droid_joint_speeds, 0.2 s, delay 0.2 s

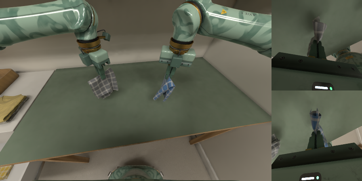R joints 115 36 -88 103 -118 118 43, 502 -147 982, -1 0 -100, -25 -97 0, 4. L joints 119 36 -94 102 142 -114 64, 504 149 985, -1 -1 -100, -64 -77 1, 3. Torso joints 223. Base. Head 0 50. Camera 196 -2 1252, 64 0 -77, 0 -100 0

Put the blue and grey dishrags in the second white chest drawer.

[0.00, 0.00, 0.00, 0.01, 0.00, 0.00, 0.01, 0.99, 0.00, 0.00, 0.00, 0.01, 0.00, 0.00, 0.01, 1.00, 0.000, -0.107, 0.108, 0.03, 0.00, 0.00]
